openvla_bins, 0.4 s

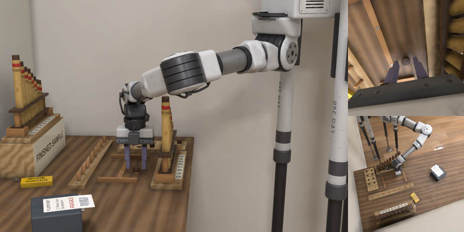R -117 151 1578, 0 97 24, 100 1 -6, 38. Base. Camera 1308, -1 -97 -24

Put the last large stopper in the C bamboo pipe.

128 134 129 128 128 128 42 128 128 128
